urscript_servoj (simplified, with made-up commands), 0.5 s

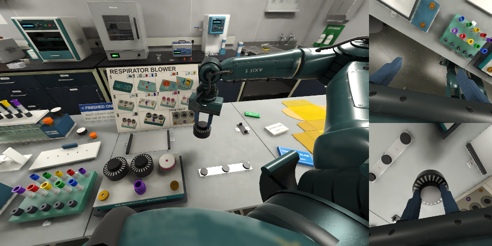R joints 120 59 -119 116 -78 81 97, 403 -260 146, 1 0 -100, 70 71 1, 37. L joints -7 115 18 103 116 -93 20, 373 424 265, 0 0 -100, 0 -100 0, 110. Torso joints 389. Base. Head -26 41. Camera 105 -36 474, 68 -33 -66, -43 -90 0
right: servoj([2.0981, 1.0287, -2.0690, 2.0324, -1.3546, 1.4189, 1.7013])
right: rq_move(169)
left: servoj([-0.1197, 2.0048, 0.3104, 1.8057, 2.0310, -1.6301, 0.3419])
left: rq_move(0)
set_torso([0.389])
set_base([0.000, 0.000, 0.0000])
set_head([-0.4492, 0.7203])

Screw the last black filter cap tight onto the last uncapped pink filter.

right: servoj([2.0518, 0.7888, -1.9523, 2.1381, -1.3077, 1.3616, 1.3952])
right: rq_move(192)
set_head([-0.4481, 0.7202])
